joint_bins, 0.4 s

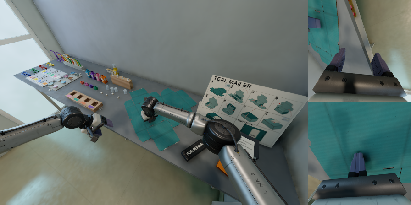R joints 79 6 -91 65 75 -75 33, 631 31 778, 16 8 -98, 46 -89 1, 0. L joints 96 61 -109 108 98 -51 -111, 527 268 845, 20 -40 -89, -41 79 -45, 70. Torso joints 206. Head 0 47. Camera 242 -1 1356, 68 0 -73, 0 -100 0

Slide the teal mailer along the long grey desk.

135 119 134 96 143 112 102 2 128 126 129 125 129 128 127 190 128 128 128
